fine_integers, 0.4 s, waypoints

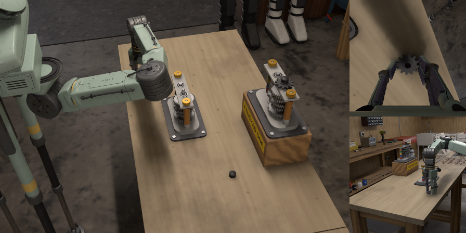R 553 248 23, 0 0 -100, -86 51 0, 52. Base. Camera 459 -1108 1054, 11 73 -68, 98 -19 -4
55332,24840,2298,-15521,27285,4,5229,0,0,0

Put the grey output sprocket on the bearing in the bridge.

57736,19159,14703,-16151,26907,-53,4013,16,-9,0
